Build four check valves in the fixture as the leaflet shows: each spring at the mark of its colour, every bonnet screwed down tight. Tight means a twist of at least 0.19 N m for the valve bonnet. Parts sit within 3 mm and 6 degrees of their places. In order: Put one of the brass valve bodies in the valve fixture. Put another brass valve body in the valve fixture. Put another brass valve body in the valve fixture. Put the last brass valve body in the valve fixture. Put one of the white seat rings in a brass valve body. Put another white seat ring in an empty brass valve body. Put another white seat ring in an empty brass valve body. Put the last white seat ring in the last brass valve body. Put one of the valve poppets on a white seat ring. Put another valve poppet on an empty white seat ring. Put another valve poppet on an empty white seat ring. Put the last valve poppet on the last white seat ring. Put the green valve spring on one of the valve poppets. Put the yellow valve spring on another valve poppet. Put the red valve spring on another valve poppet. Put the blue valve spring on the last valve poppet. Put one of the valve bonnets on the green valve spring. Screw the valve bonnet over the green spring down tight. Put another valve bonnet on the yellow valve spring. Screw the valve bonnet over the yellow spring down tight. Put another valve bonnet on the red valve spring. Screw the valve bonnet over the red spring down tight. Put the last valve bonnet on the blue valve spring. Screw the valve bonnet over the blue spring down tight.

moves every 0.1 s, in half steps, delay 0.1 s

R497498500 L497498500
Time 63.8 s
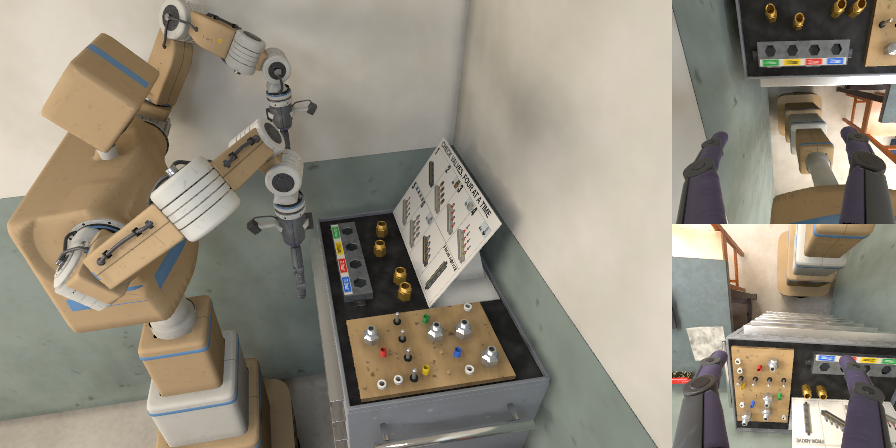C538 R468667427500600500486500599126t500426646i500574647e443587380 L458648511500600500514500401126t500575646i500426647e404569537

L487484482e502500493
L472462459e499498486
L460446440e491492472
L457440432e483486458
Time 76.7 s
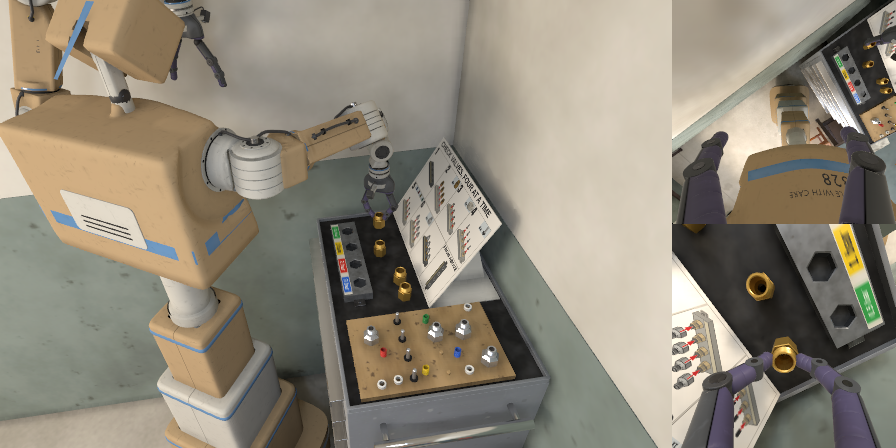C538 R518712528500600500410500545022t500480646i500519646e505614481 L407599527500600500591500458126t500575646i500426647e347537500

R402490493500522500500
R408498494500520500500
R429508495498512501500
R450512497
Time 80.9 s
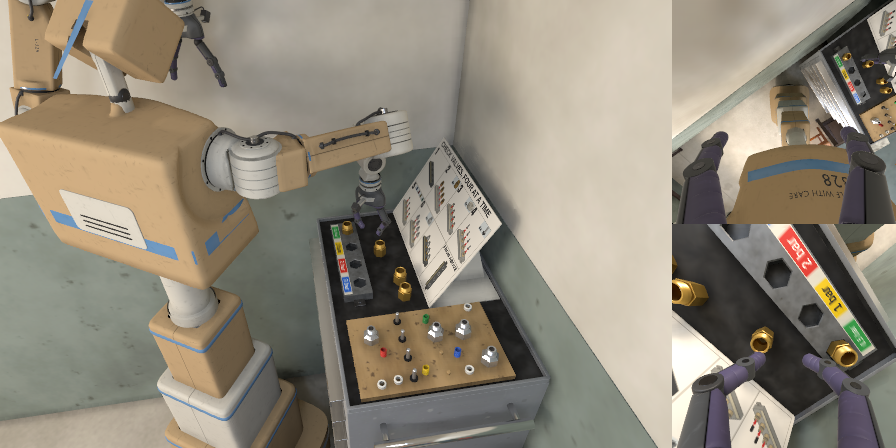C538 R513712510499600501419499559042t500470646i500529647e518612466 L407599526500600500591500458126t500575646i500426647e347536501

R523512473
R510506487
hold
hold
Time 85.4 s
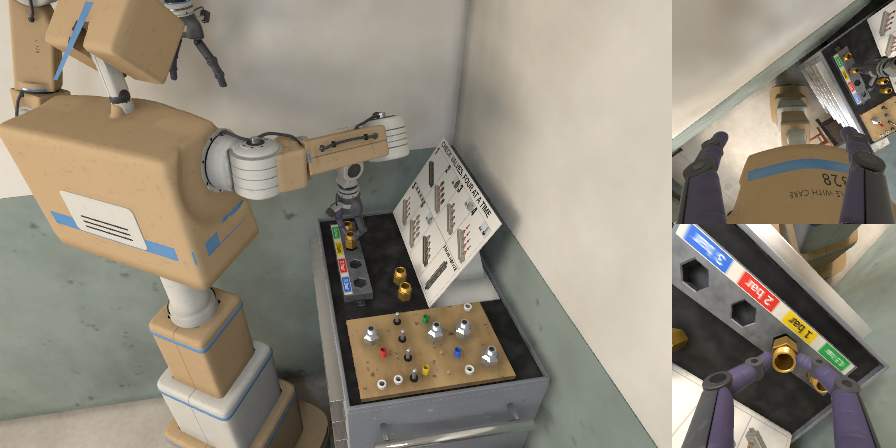C538 R496714508500600500429500570023t500480646i500519646e516615467 L407599526500600500591500458126t500575646i500426647e347537500

R498506497
R498508497
R499508498
R499510498
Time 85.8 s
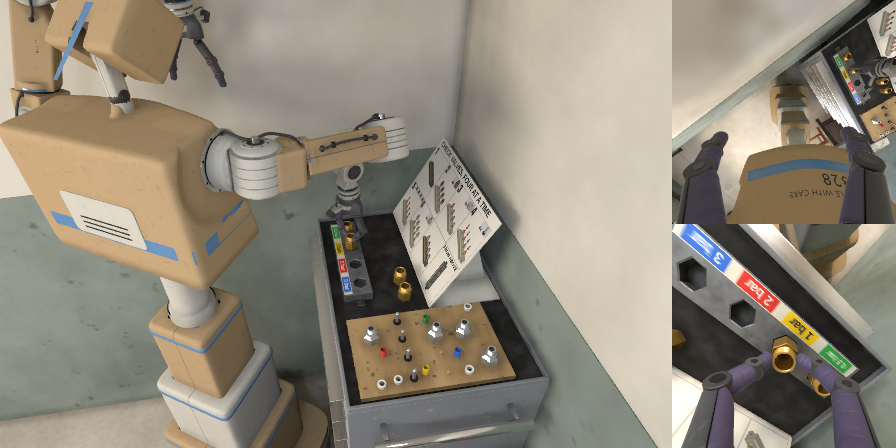C538 R496716508500600500429500570023t500480646i500519646e516616467 L407599526500600500591500458126t500575646i500426647e347537500

R496510498
R496508498
R496506498t500511496i500484494
Rt500504499i500494499
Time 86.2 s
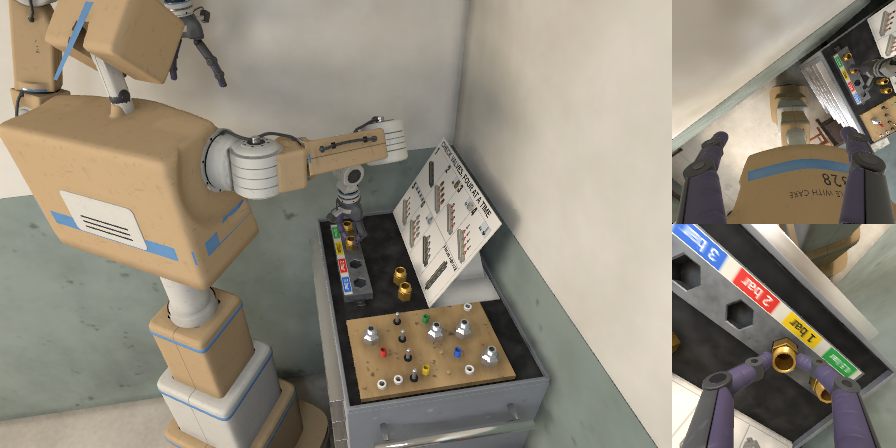C538 R496719508500600500429500570023t500480646i500519646e516618468 L407599527500600500591500458126t500575646i500426647e347537500

R497496500t500499500i500501500
Rt500497500i500503500
Rt500495500i500505500
Rt500491500i500508500
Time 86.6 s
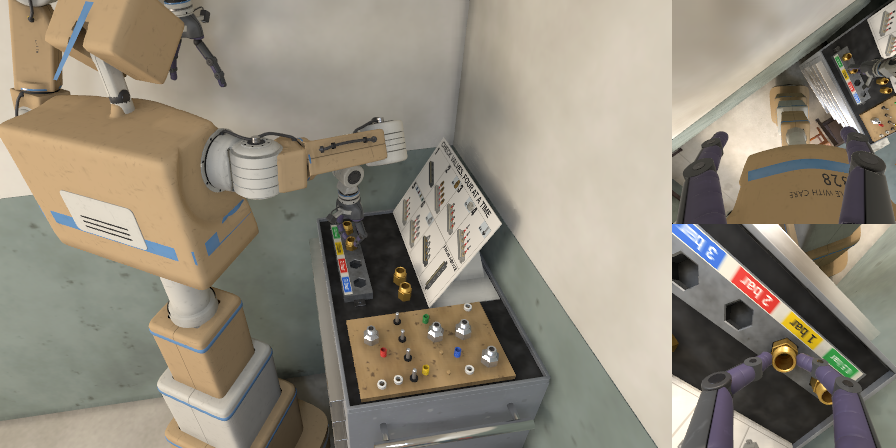C538 R496719508500600500429500570027t500478646i500522647e516619468 L407599526500600500591500458126t500575646i500426647e347537500

Rt500493500
Rt500496500i500504500
R498490497
R498472497
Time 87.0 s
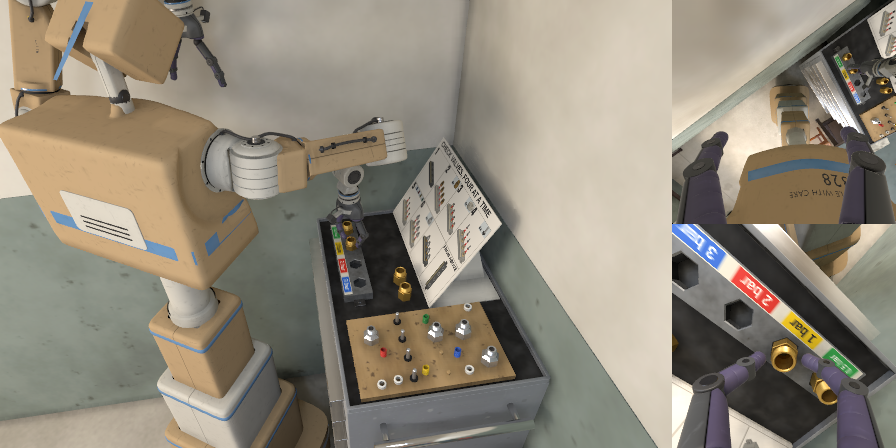C538 R496719508500600500429500570042t500470646i500529647e516619468 L407599526500600500591500458126t500575646i500426647e347537500

R508458487
R533462463
R557474440
R569486429
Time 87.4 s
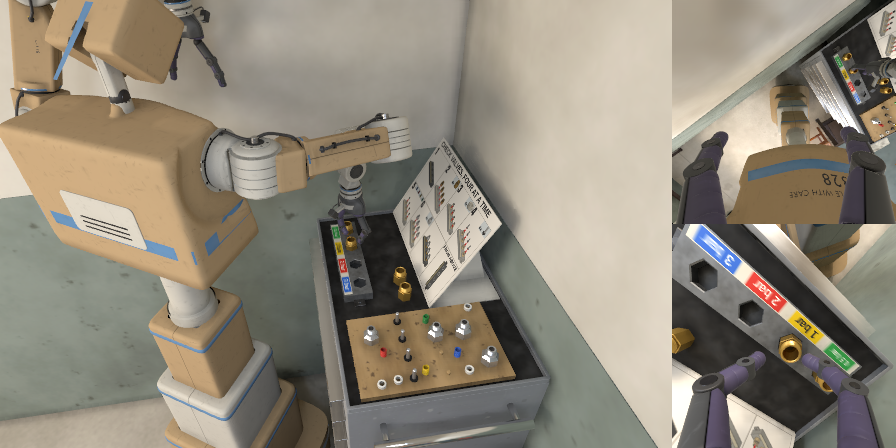C538 R500713505500600500429500570042t500470646i500529647e519615463 L407599527500600500591500458126t500575646i500426647e347537500

R573492423
R573496423e524488422
R571500425e518488424
R564502432e512492436
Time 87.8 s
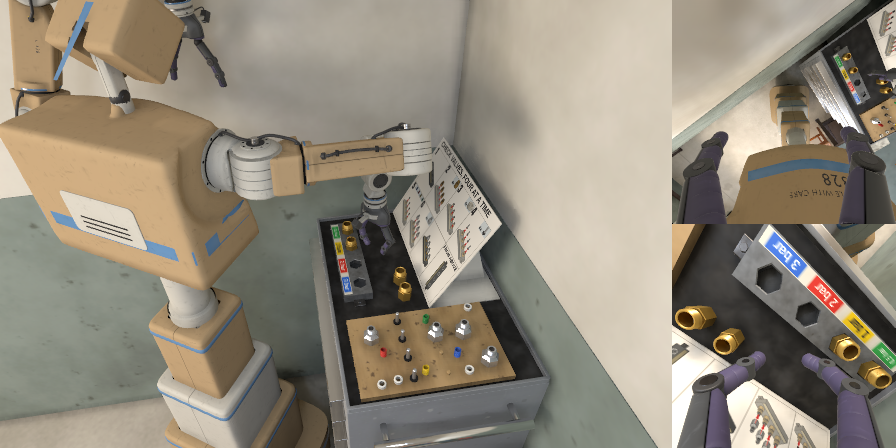C538 R515712490500600500429500570042t500470646i500529647e526612446 L407599526500600500591500458126t500575646i500426647e347537501

R556506441
R541510457
R526512471
R511508484
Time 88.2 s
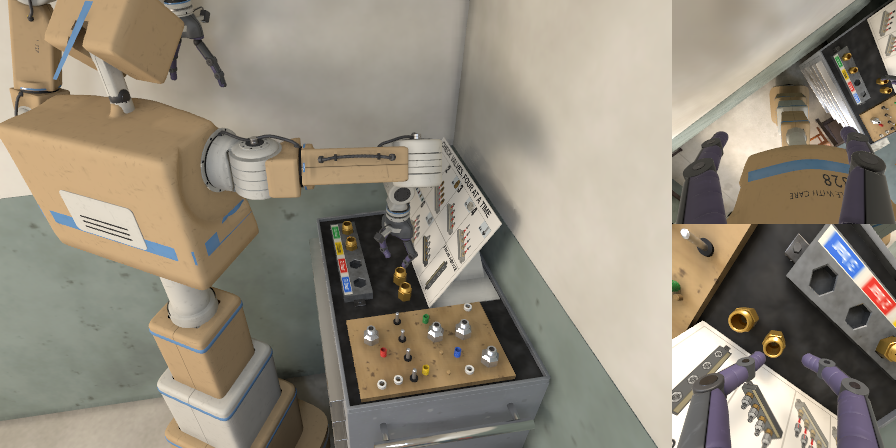C538 R527714478500600500429499570042t500470646i500529647e528611434 L407599526500600500591500458126t500575646i500426647e347536501

hold
hold
R496496498
R496502498
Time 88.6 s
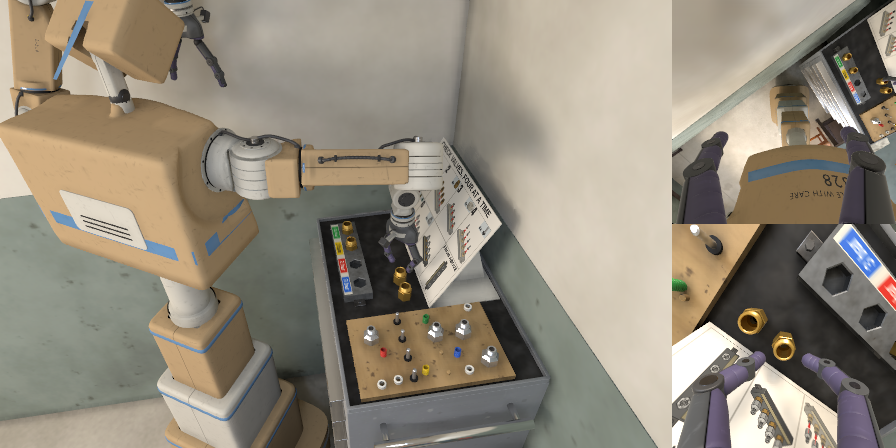C538 R529715476500600500429500570042t500470646i500529647e528612433 L407599527500600500591500458126t500575646i500426647e347536501

R497518500
R497530500
R497530500
R496522498
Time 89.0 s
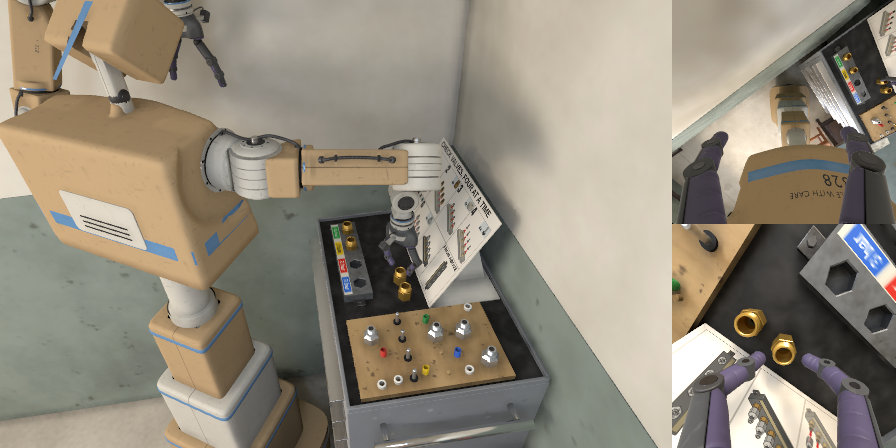C538 R529719476500600500429500570042t500470646i500529647e528614434 L407599526500600500591500458126t500575646i500426647e347536501

hold
hold
R497496500
Rt500508500i500491500
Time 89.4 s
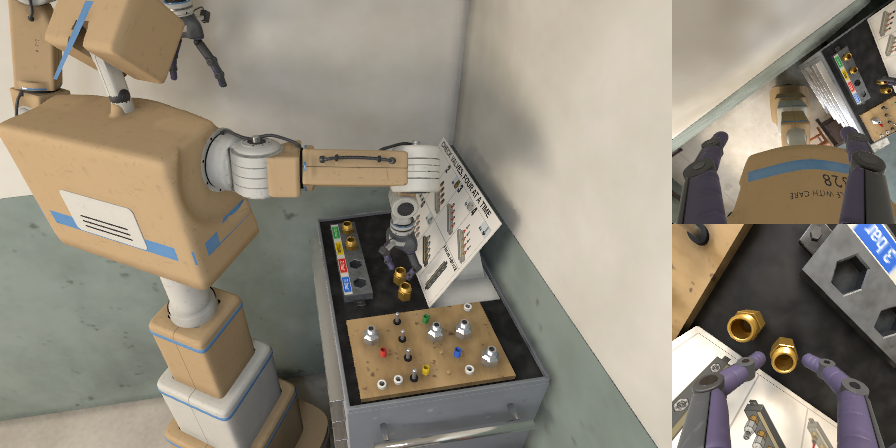C538 R529722476500600500429500570042t500470646i500529647e528615435 L407599526500600500591500458126t500575646i500426647e347536501

Rt500512500i500488500
Rt500512500i500488500
Rt500503499i500494498
Rt500507497i500488495
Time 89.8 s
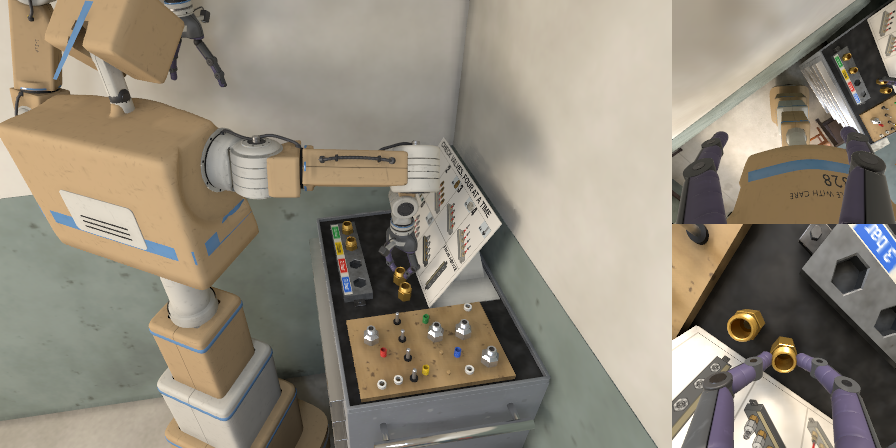C538 R529722476500600500429500570025t500479647i500521647e528615435 L407599526500600500591500458126t500575646i500426647e347536501

Rt500513494i500480491
Rt500515494i500479491
R496494498t500515494i500479491
R496488498
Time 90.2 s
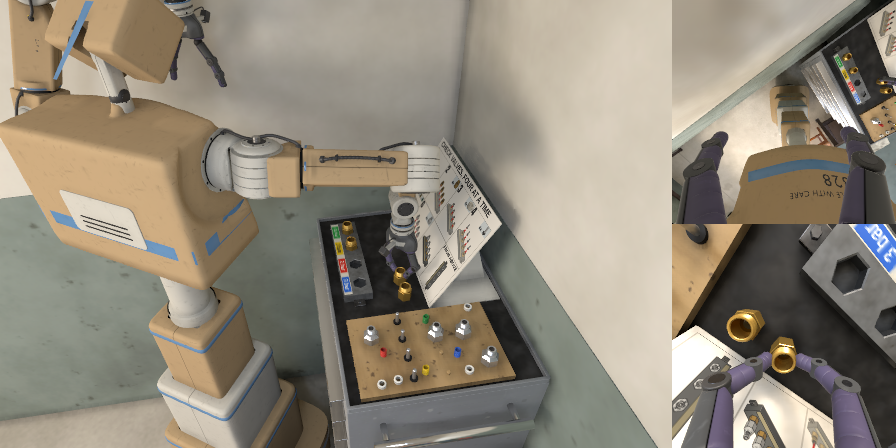C538 R529722476500600500429500570023t500480645i500519646e528615435 L407599526500600500591500458126t500575646i500426647e347536501

R497480500
R497472500
R497462500
R497460500
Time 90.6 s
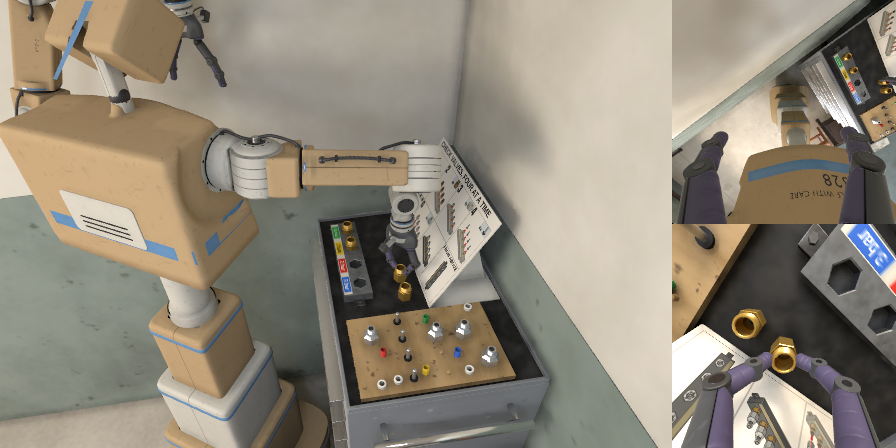C538 R529719476500600500429500570023t500480645i500519646e528614434 L407599526500600500591500458126t500575646i500426647e347536501

R497472500
R496488498
hold
hold
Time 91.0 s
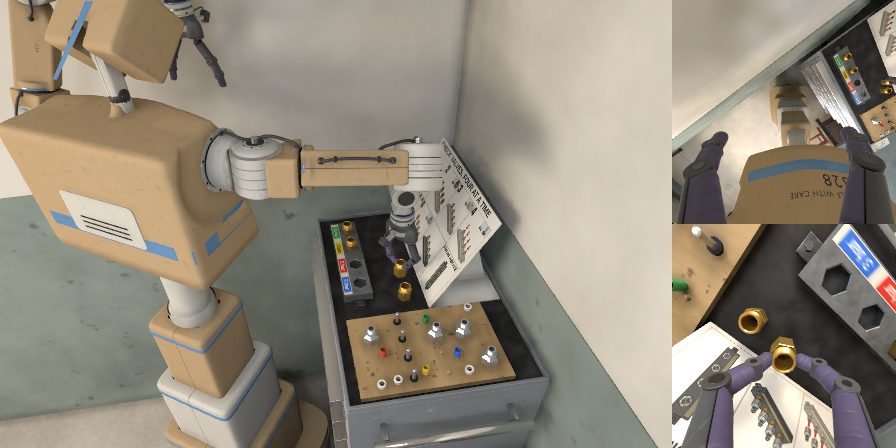C538 R529714476500600500429500570023t500480645i500519646e528612432 L407599526500600500591500458126t500575646i500426647e347536501

R484486505500508500500
R468476511500518500500
R445474523500530500500
R427480532500538500500e497496540
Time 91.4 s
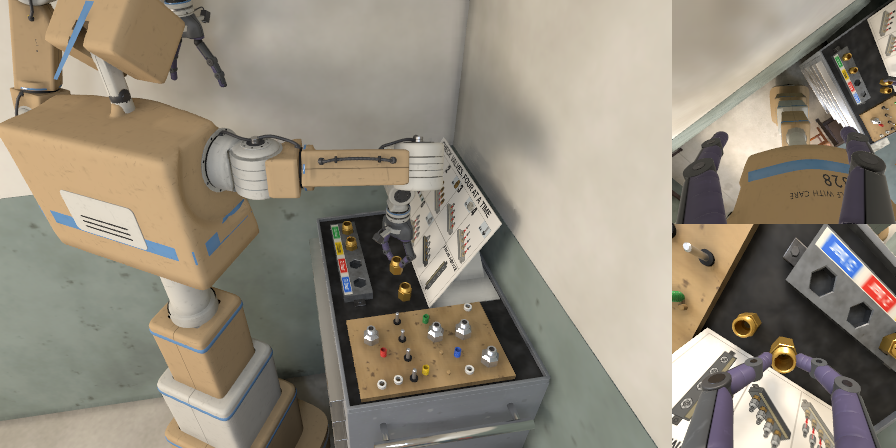C538 R526713477500600500433500574023t500480645i500519646e528612433 L407599526500600500591500458126t500575646i500426647e347536501

R415488536500542500500
R413494537500542500500
R419500532498538501500
R427502529498532501500
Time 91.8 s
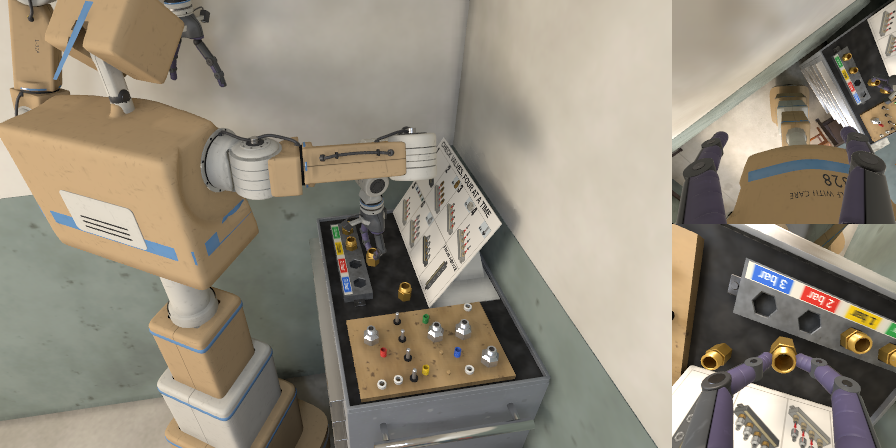C538 R509711485500600500459500591023t500480645i500519646e527612442 L407599527500600500591500458126t500575646i500426647e347537501

R444508522500520500500
R464512515
R479512506
R491508502
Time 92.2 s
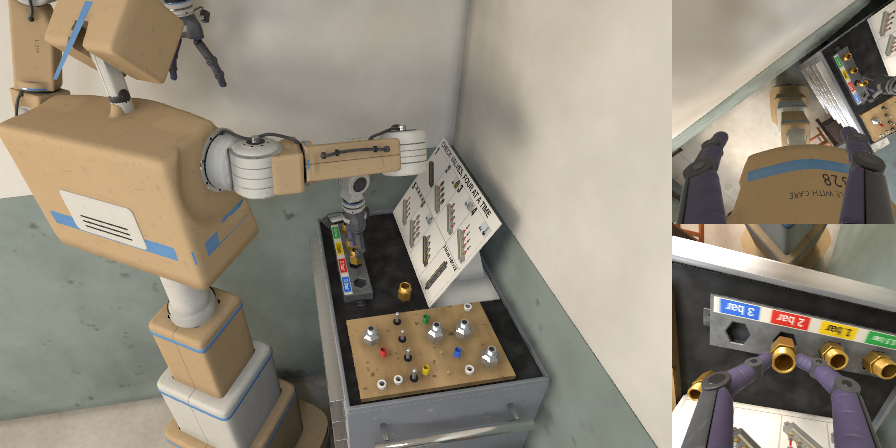C538 R499713489500600500471500596023t500480645i500519646e524615451 L407599527500600500591500458126t500575646i500426647e347537501

hold
R499498498
hold
hold
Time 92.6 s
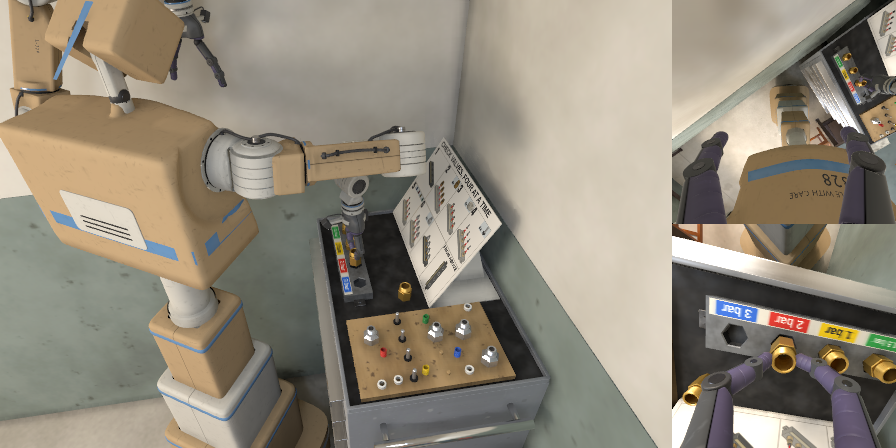C538 R499715489500600500471500596023t500480645i500519646e524616452 L407599526500600500591500458126t500575646i500426647e347537501

R496500498
R496506498
R497508500
R497508500
